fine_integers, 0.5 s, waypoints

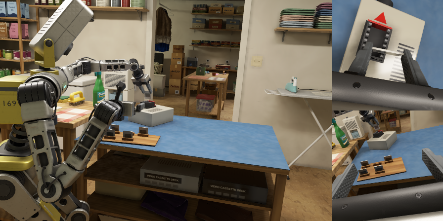R 356 -119 1046, 39 92 -7, 92 -39 1, 110. L 539 594 981, 47 33 -82, 70 -71 12, 49. Base. Camera 262 -1207 1280, 22 95 -22, 98 -21 5
35568,-11859,104609,-15591,-10413,-14660,11000,53938,59419,98093,-26467,-11470,-8924,4932,0,0,0

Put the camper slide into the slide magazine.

35573,-11856,104581,-15588,-10411,-14656,11000,56345,64569,96646,-27065,-10660,-9296,4682,-1,-2,-4
